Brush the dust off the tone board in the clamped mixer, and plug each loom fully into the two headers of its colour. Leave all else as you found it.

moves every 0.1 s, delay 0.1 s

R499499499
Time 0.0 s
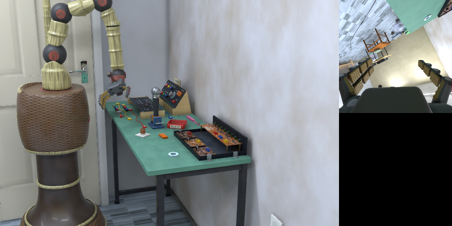C516 R426628757502531405592462490132e405505819

B501498500
B502491500
B504481500
B506472500
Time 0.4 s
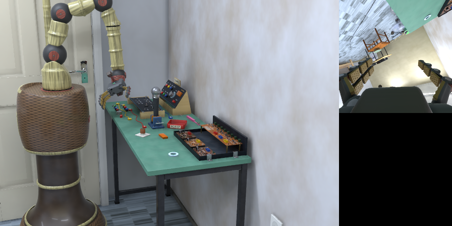C516 R427628755502531405592462490132e407505816

B508463500
B510455500
B512447500
B513441500
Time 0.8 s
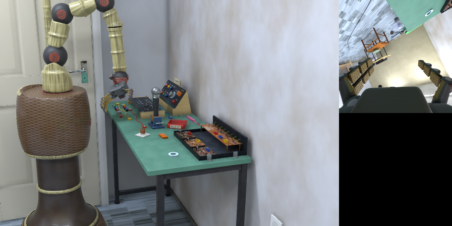C516 R433628737502531405592462490132e413505798

B514436500
B515433500
B516430499
B516428499
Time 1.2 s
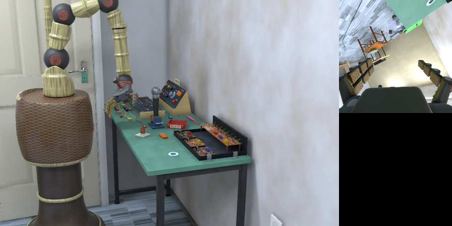C516 R443628706502531405592462490132e422505772

B516429500
B515431500
B515433500
B514437500
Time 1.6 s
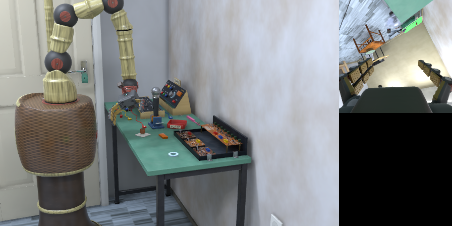C516 R452628678502531405592462490132e431505744

B513443500
B511450500
B509457500
B507465500
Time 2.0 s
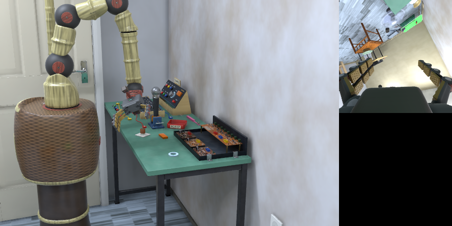C516 R459629659502531405592462489132e438505723

B506474500
B504483500
hold
hold
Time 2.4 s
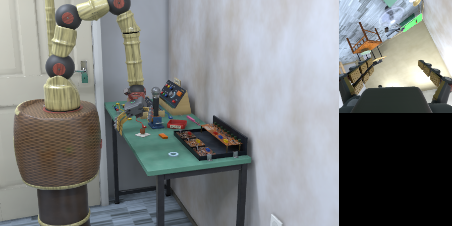C516 R461629653502531405592462489132e441505716

hold
hold
hold
hold
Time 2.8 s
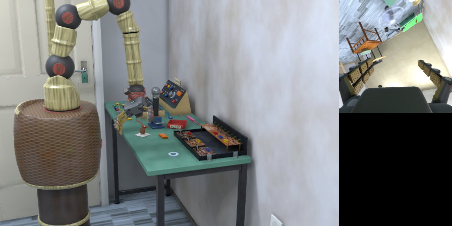C516 R461628654502531405592462490132e441505716

R502498506502503500460
R505496515504506500460
R510495524506509499460
R512494531507512499500
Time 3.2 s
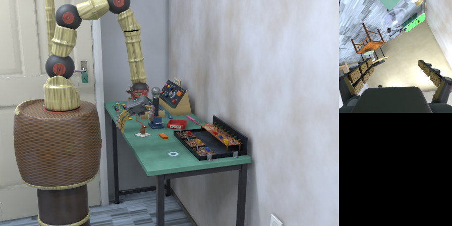C516 R464627661493537407590462479128e440503718

R515493537509515500460
R517493540510516500460
R517493541510517499460
R516493541510517498460
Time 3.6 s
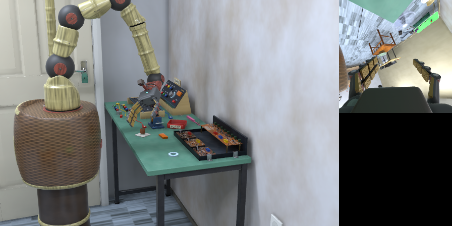C516 R471625678473548417582466454095e441500722

R516492541510517497460
R516492540510517496460
R516492539509517496460
R516493539509517496460
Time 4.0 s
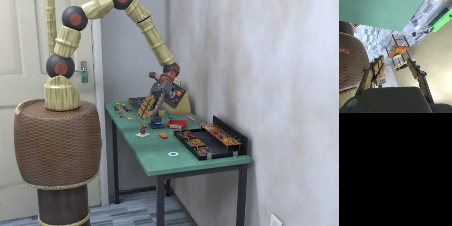C516 R476622693460559430569469435063e443499724

R516493540509517495500
R516492540509517494500
R516492539508517494500
R516493539508517494500
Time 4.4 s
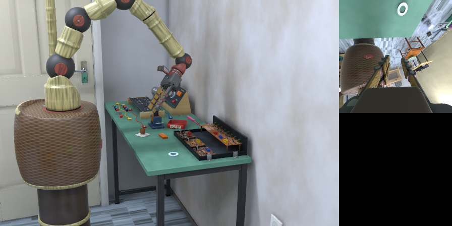C516 R483620710450570448549474417032e445499725

R516493539507517493500
R515493539507517492500
R516492539507517492500
R516492538506518492500
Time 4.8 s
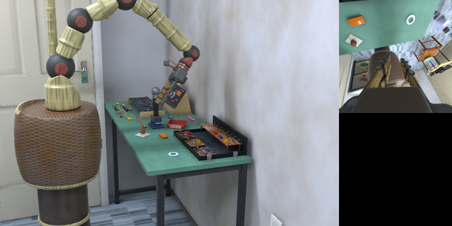C516 R491617729448580470523479405032e447499725

R516493538505518492500
R516493538505517491500
R516492538504517490500
R515492537504517490500
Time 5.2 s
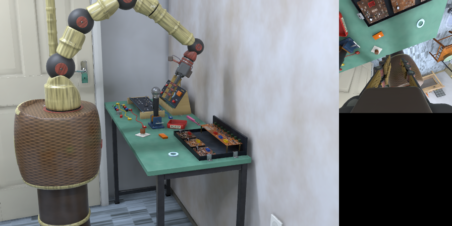C516 R498615745454587486497483402032e446499727

R516492537503518490500
R516493537503518491500
R516493538502517491500
R516492537501517490500
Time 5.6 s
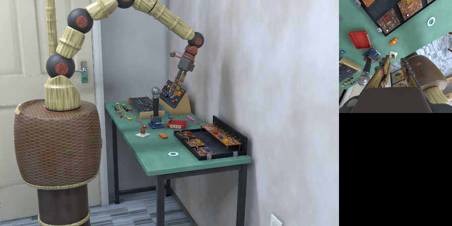C516 R504613759462592498475487404032e445497729

R516492536500517490500
R515492536500518490500
R516493536500518490500
R516492536499517491500
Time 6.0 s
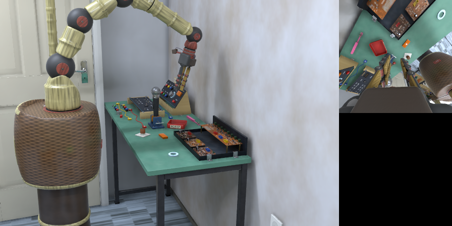C516 R511610775476597505450492414032e442496734

R515492535499517491500
R515493535498517491500
R516492535497517491500
R515492535497517491500
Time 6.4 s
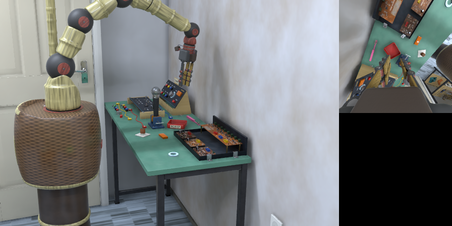C516 R518608790489599505430496429032e441498740

R515492535497517492500
R514492534496517492500
R515492534495517492500
R514493534495516493500
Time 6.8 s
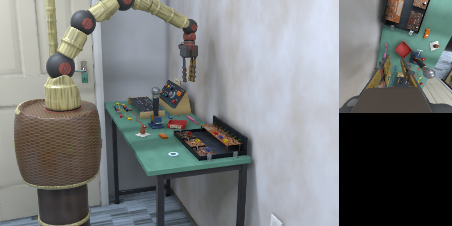C516 R525606805501600500415500448032e442502749

R514493533496514494500
R513493530497511495500
R511494525499508496500
R507495518500505497500
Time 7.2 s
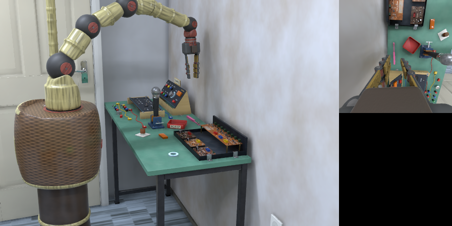C516 R531603818507600494407504463032e445511759

R503496509
R500497502500500499500
hold
hold
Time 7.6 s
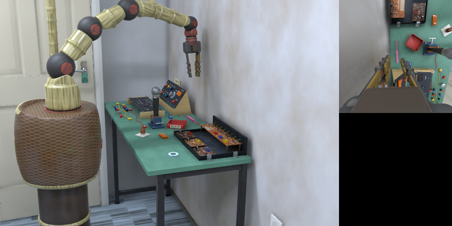C516 R532603821508599493407505465032e445512761

hold
R499498499
R499497498
R498495498
hold
R498497498
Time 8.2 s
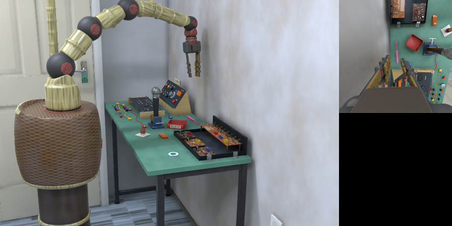C516 R532602821508599493407505464032e445512760

hold
hold
R499499499
R499502499e505513504
R499506498e505518504
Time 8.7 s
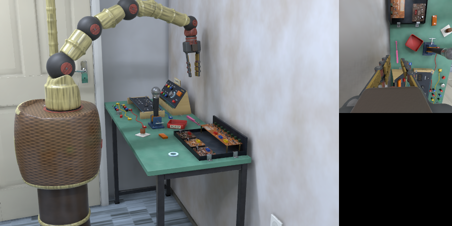C516 R532603821508599493407505464032e445513760

R498512498e505523504
R499516499e505527504
R499521499e505530504
R499525499e506532504
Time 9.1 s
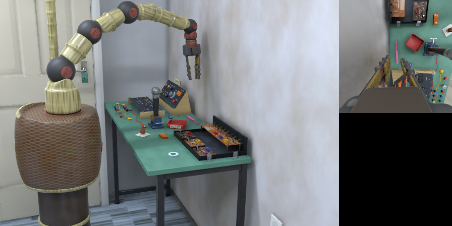C516 R532609821508599493407505464032e445520761

R498525498e505532504
R498523498e505531504
R499519498e505530504
R499518499e505529504
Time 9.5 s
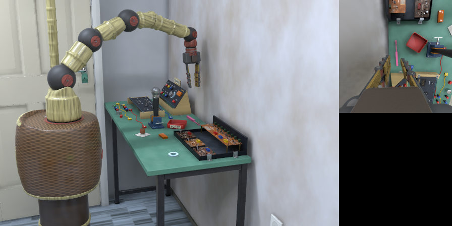C516 R531620820508599493407505464032e445530761

R499518499e505529504
R498518499e505529504
R499519498e505529504
R499519498e505528504
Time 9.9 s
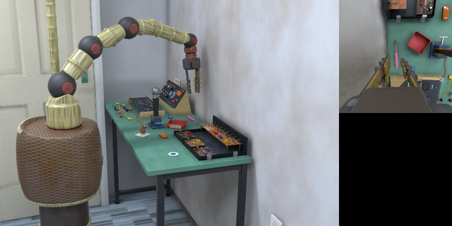C516 R531628821508599493407505464032e445538761

R499518499e505528504
R498517499e505528504
R498519499e505529504
R499518499e505528503
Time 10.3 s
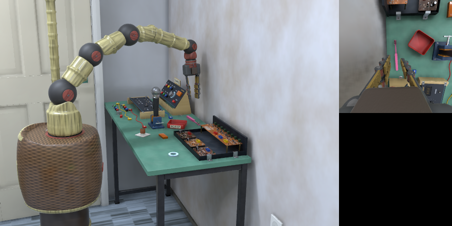C516 R531637820508599493407505464032e445547761

R499517499e505527504
R499516498e505526503
R499517498e505527503
R499518499e505528503
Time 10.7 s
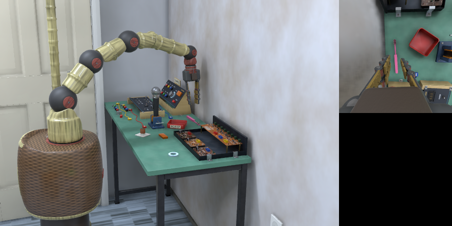C516 R531645820508599493407505464032e445555761

R499517499e505528504
R499517499e504527503
R499517499e504526503
R499517499e504526503
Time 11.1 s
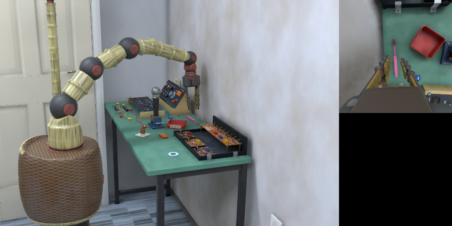C516 R532654820508599493407505464032e445563761

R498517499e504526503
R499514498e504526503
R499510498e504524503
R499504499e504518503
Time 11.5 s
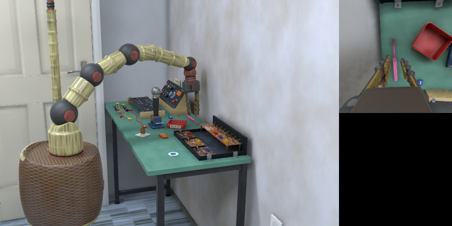C516 R531660820508599493407505464032e445570760

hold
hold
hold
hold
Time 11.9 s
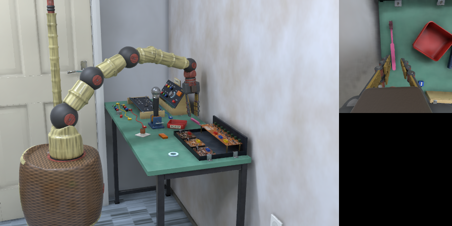C516 R531661820508599493407505464032e445571761

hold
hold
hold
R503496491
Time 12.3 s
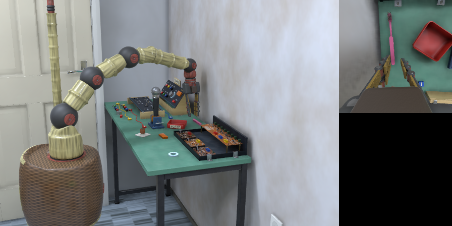C516 R531661820508599493407505464032e445571761

R508494483
R512493477500499500500
R513494476
R511497479500499500500
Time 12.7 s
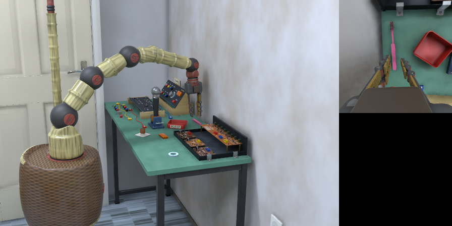C516 R537659812508599493407505463032e447570757

R508499484
R503500491
hold
R499498499
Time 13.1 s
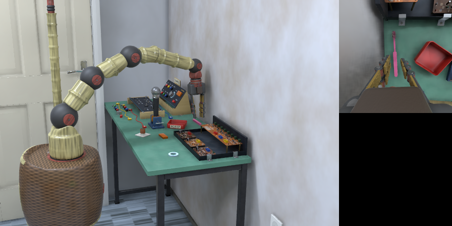C516 R538660809508599493407505463032e448570755

hold
R500499499
R500506498
R501513497
R502518497
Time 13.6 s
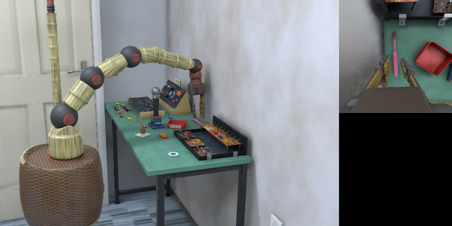C516 R539662809508599493407505463032e449571755

R502517497
R500513498
R499509498
hold
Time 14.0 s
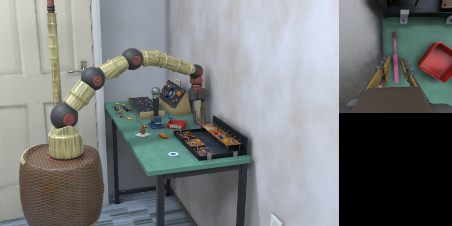C516 R540669808508599493407505463032e450573755

hold
R499500499500500500468
hold
hold
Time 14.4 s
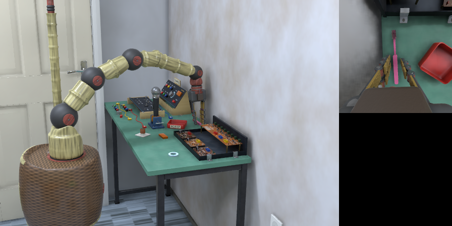C516 R540670808508599493407505463032e450574755

hold
hold
hold
hold
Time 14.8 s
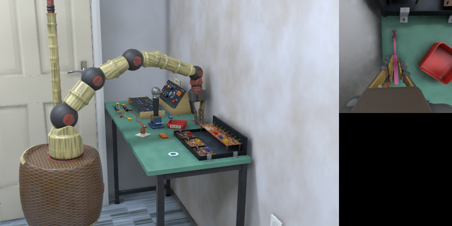C516 R540670808508599493407505463013e450574756

hold
hold
hold
hold
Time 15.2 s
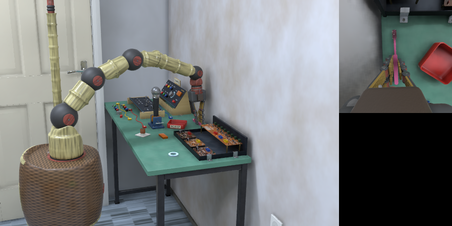C516 R540670808508599493407505463012e450574755

hold
R499489499501500500500
R499478498502500499500
R498467495504502498500
R495463489506504498500
R492462482510506497500
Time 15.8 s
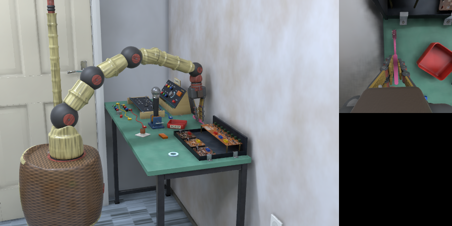C516 R539659806510599498406509466012e446566751

R488464475513508496500
R484466470515509495500
R482469466515509495500
R481471463515509495500
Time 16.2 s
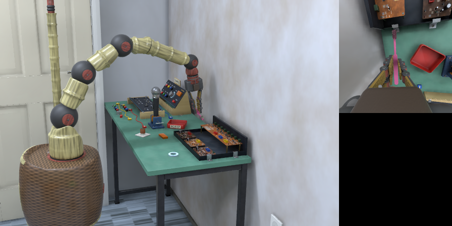C516 R534648797517598514404519478012e433548735

R481472463516509495500
R481472462516509495500
R481472461515509495500
R480472460515510495500
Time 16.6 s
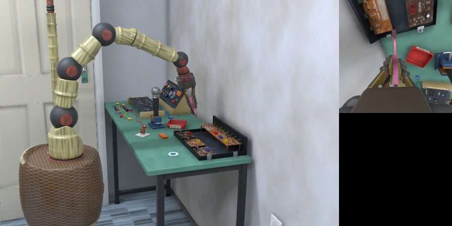C516 R526637781527590533405530497012e415537719

R479472459515510496500
R479473458515509496500
R479473458515509495500
R478474457515509495500
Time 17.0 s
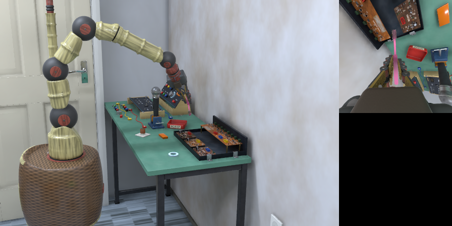C516 R518626765539579548408535517012e395532708

R477474457515509495500
R478474457515509495500
R480476458515510495500
R487482465515510495500
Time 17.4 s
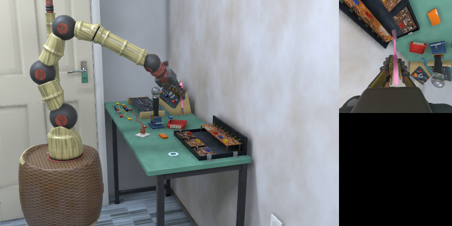C516 R509616747552563558414536537012e376532704

R495489473516509495500
R508497485516509495500
R519504494516509495500
R526510503515510495500
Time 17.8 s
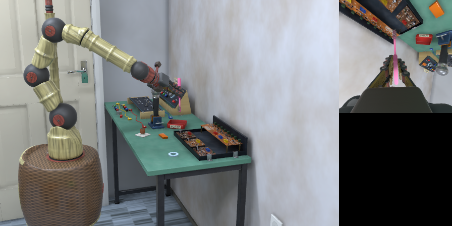C516 R509613738564545562423531556012e374536704

R530513507516510494500
R530515508516510494500
R530515508516510494500
R530516509516510494500
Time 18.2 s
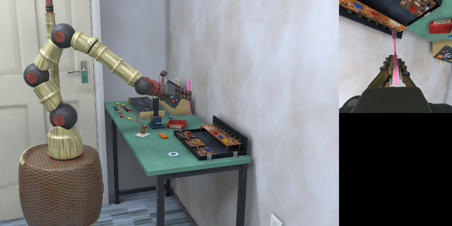C516 R524619741576524560435521573012e386543703

R529517510516510494500
R529518509516510494500
R528519509515509495500
R525520509513507495500
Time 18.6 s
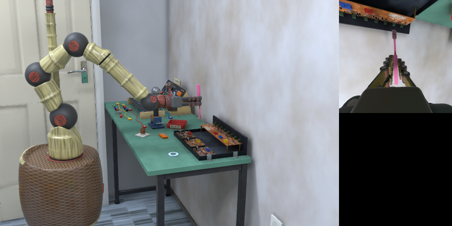C516 R535626744584507553446510584012e400554705

R521520509511506496500
R515518507507504497500
R509514506504502499500
R504507504502501500500
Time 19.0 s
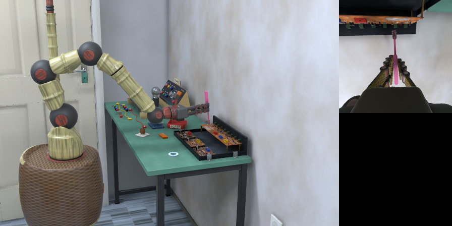C516 R544635747588496547453501588012e411562707

hold
hold
hold
R498504503
